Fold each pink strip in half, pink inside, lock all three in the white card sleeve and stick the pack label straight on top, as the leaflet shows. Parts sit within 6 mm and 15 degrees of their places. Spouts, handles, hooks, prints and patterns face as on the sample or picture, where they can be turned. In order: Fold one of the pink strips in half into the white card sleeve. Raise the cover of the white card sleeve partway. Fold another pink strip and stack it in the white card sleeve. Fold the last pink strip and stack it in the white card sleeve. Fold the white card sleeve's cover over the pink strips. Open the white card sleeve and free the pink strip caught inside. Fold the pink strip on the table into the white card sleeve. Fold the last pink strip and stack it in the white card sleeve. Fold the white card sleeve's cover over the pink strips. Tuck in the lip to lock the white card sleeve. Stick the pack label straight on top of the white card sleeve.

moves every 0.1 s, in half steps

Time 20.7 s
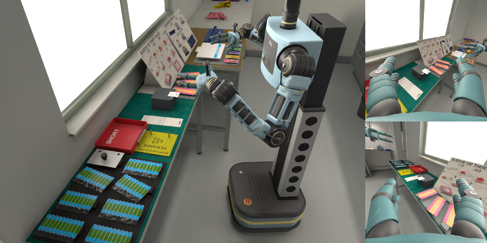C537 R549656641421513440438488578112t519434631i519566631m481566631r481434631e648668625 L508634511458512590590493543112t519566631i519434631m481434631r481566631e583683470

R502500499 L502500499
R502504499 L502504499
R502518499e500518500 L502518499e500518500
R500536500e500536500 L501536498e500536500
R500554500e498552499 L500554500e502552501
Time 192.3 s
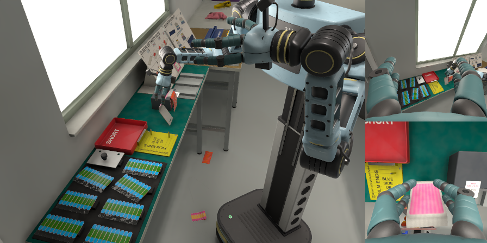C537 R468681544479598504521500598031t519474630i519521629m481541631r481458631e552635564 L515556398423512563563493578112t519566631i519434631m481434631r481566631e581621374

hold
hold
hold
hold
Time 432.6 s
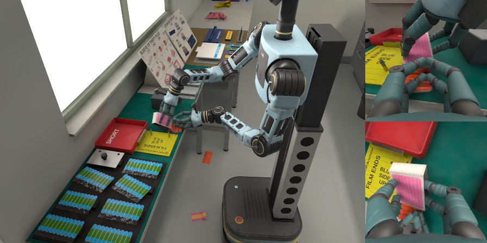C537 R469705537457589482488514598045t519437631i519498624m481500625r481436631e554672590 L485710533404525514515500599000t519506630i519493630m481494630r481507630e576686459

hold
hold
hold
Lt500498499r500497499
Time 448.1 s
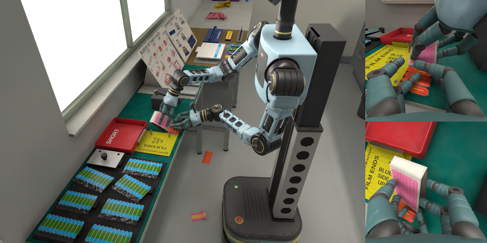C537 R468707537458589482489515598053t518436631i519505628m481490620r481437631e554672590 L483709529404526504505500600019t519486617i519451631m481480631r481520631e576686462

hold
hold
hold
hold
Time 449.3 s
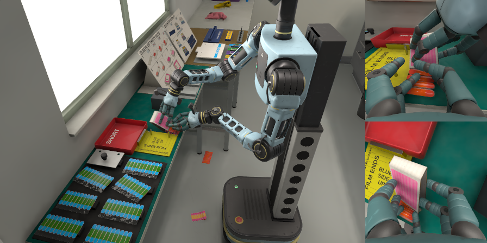C537 R468707537458589482489515598053t518436631i519505628m481490620r481437631e554672590 L483708527406530518519500598019t519486617i519451631m481480631r481520631e576686452

L491508489e501500482
Rt500502501 L494510494r500497499e509502499
L497512497r500493498e514502510
Rt500503502 L499512498r500490498e515502513
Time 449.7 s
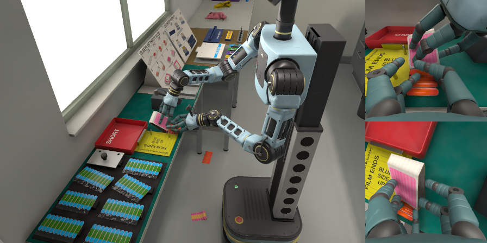C537 R468707537458589482488515598052t518436631i519505628m481490620r481437631e554672590 L481709526408531525526500596019t519486617i519451631m481480631r481523632e577686450

L501514498r500487497e516502515
R500500500t501503501 L501514498500500500500r500484496e514502515
L501516498r500482494e511502512
Rt501503499i500499500 L499518496m500502500
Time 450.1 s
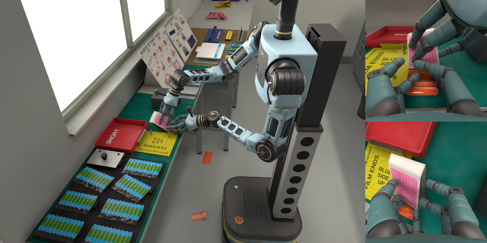C537 R469707537458589482488515598052t518437632i519505628m481491621r481437631e554672590 L481710526408530526527500596019t519486617i519451631m481479631r481521632e579686453

Rt501502499i500498501
Ri500497501 Lr500499499
Rt500500499i500496500 Lm500505499r500498498
Lm500506499r500497497
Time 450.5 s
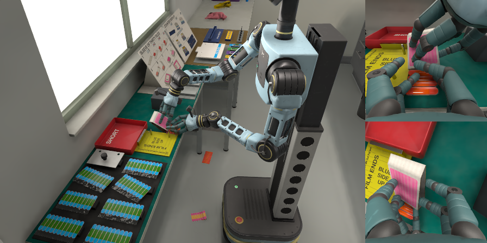C537 R469707538458589482488515598051t519438630i519504630m481491621r481437631e553672590 L481710526408530526527501596019t519486617i519451631m481480631r481522632e579687453

Lm500506499r500494497
Lr500490497
Lm500505500r500486497
hold
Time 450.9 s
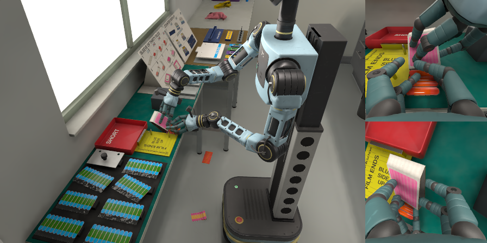C537 R469707537458589482488515598050t519437630i519503629m481491621r481437631e553672590 L481710526408530525527501596019t519486617i519451631m481480631r481523631e579687453

hold
hold
hold
L499512496
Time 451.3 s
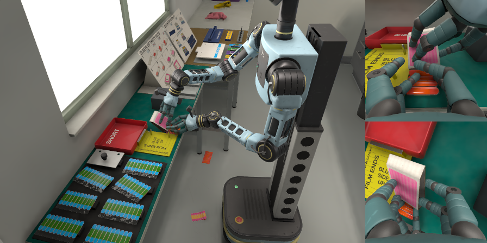C537 R469706537458589482488515598050t519437630i519503629m481491621r481437631e553672590 L481710526408530525527501596019t519486617i519451631m481480631r481522632e579687453

L499510496
L500506494
L500504494
hold
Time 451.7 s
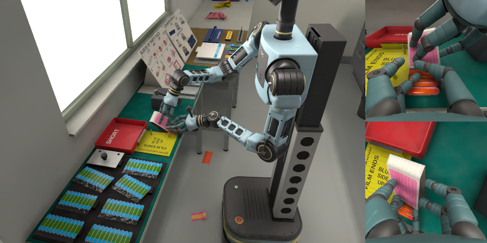C537 R468707538458589482488515598050t519437629i519503629m481491621r481437631e553672590 L481710526408531525527500596019t519486617i519451631m481481631r481523632e579687453

Lm500499499r500494498
Lr500491498
Lm500496499r500488497
Rt499501502i500503499 Lm500495500r500485496
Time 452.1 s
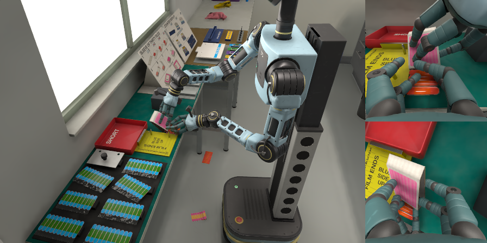C537 R468707538458589482488515598050t519437629i519503629m481491621r481437631e553672590 L481710526408531526527500596019t519486617i519451631m481481630r481523632e579687453

Rt499505504i500504500 Lm500494501r500483495
Lm500494502r500482494
Rt499505503i500501499 Lm500501502r500492499
Rt500502502i500499499 Lm500503502r500488498
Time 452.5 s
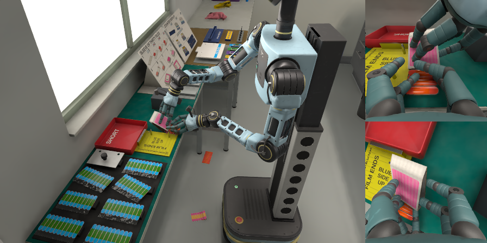C537 R468706538458589481488515598051t518439633i519506629m481492621r481437631e553672590 L481710526408531526527500596019t519486617i519451631m481479631r481522632e580687453

Rt501500500 Lm500505502
Rt502498498i500498499 Lm500505502
Lm500504501r500488498
Lm500504499
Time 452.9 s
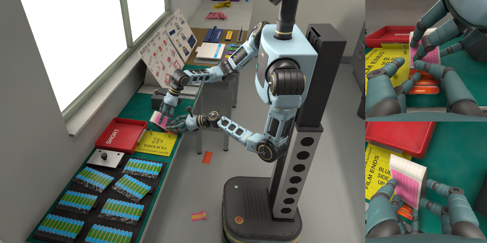C537 R468707538458589482488515598052t519437631i519506628m481492621r481437631e554672590 L481710525408531526527500596019t519486617i519451631m481482633r481523634e580687452

Rt499499499i500498500
Ri500497500
Rt498499500
Rt498500501i500497500
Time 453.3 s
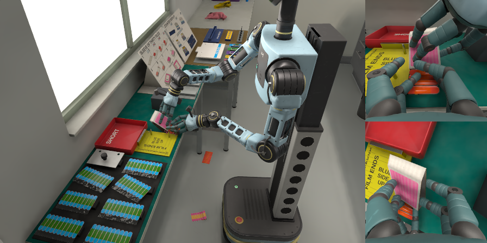C537 R468707538458589482488515598052t518436630i519504629m481492621r481437631e553672590 L481710526408531526527500596019t519486617i519451631m481481632r481523634e579687452

hold
Rt500503502i500499499
hold
hold
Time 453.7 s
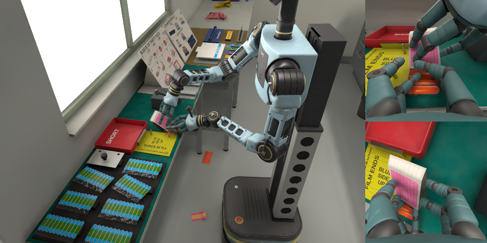C537 R468706538458589481488515598052t517436631i519504629m481492621r481437631e553672590 L481710526408531526527500596019t519486617i519451631m481481632r481523634e579687452

hold
hold
R503496505t502501499i500501499 L499510496
R507492511t502502498 L499514496
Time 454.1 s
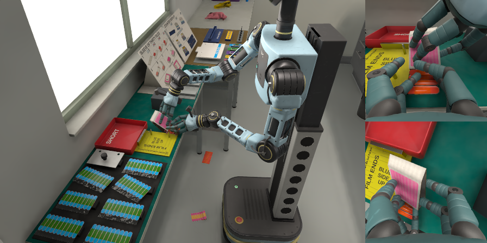C537 R469706538458589481488515598053t518436631i519505628m481492621r481437631e554672590 L481710526408530526527500596019t519486617i519451631m481481632r481523634e579687452

R509486513504504499500t503503498
R507480512507508496500t502504499
R503472503511512493500t500501500i500500501e478486491
R502466492514516490500t499499501e465480477 L499514496
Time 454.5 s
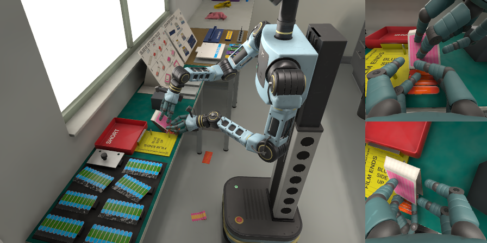C537 R470703540458590486492512599050t520439630i519505628m481490620r481437631e553671590 L481710526408530526527500596019t519486617i519451631m481481632r481523634e579687453

R501462482519520487500e457474464
R499460477519522485500t499498501
R492466470521522486500t499499501
R486474464521522486500 Lm500498498
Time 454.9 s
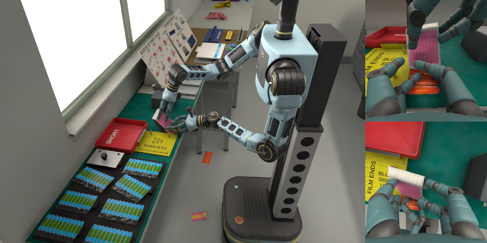C537 R470697537465594500504502600052t519437631i519505629m481490620r481437631e546667584 L481710526408530526527500596019t519486617i519451631m481481632r481523634e579687453

R481482459521522486500 Lm500496498r500488498
R478486456519522487500 Lm500494498
R477488453519522487500i500494497 Lm500495498
R477488451519522487500t501501500i500486494
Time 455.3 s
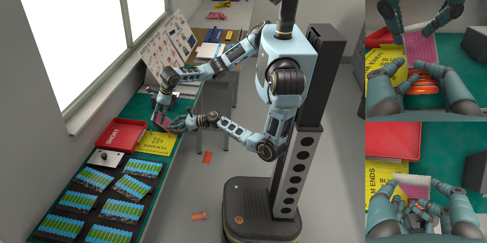C537 R466695531475596516518488598063t518436631i519515632m481490620r481437631e538659571 L480710526408530526527500596019t519486617i519451631m481478629r481521634e579687453

R479490454518518489500i500481492 Lm500498501
R483492459515516492500t502504501i500479491 Lm500503502
R490494472510510495500t502506502 Lm500507502
R494496479t502508502 Lm500507502
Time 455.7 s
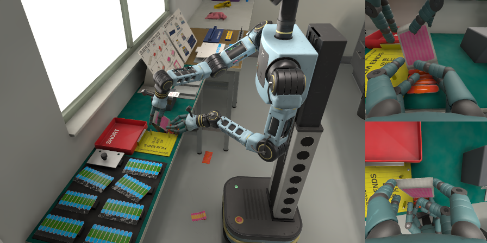C537 R464693526482595526527479594065t519436631i519517633m481490620r481437631e534649559 L480710526408530526527499596019t519486617i519451631m481479631r481521634e579687453

Lm500508502
Lm500507501
Rt499500501
Rt497500501
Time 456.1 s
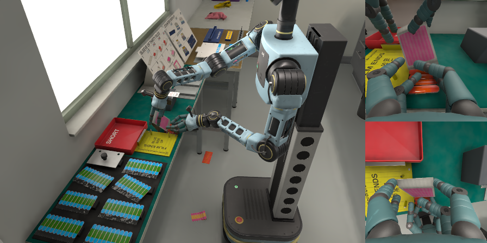C537 R464693526482595526527479594065t519436631i519517633m481490620r481437631e533648557 L481709526408529526527499596019t519486617i519451631m481483632r481522635e580687453

Rt496500501 Lm500497498
Rt498510501i500508500m500514509r500505500 Lm500493498
Rt500510500i500519502m500515508 Lm500493498
Ri500520502m500517509r500505500 Lm500492498
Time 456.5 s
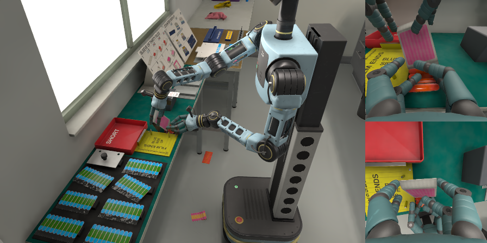C537 R464693525482595526527479594070t517443631i519528634m481500627r481441631e533648557 L481710526408530526527499596019t519486617i519451631m481483629r481522635e580687453

Rt500505499i500520500m500518507r500506500 Lm500489500
Rt500503500i500520499m500518506r500507500 Lm500488502
Ri500520498m500518505r500507500
Ri500518497m500519504r500505500
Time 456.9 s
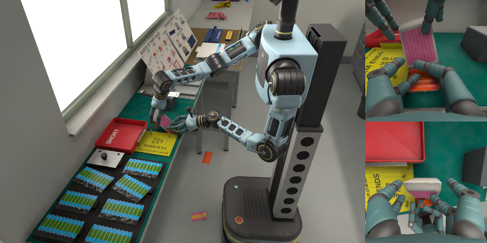C537 R464693525482595526526479594085t517446631i519547634m481516632r481447631e533648557 L481711526408530526527499596019t519486617i519451631m481479628r481522635e580687453

Ri500510498m500520503 Lm500505502
Rm500520502 Lm500507502
Rm500518500
Rm500513498 Lm500508502
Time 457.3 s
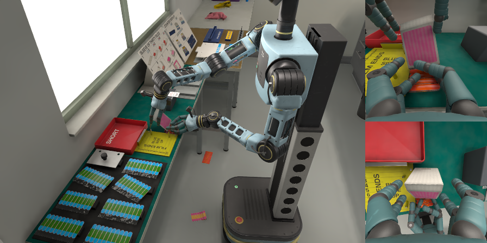C537 R464693525482595526526479594094t517447631i519557632m481537635r481449631e533648557 L481710525408530526527500596019t519486617i519451631m481481631r481524635e580687453

Rm500509497
Rm500509497 Lm500505502
Ri500500499m500507497
hold
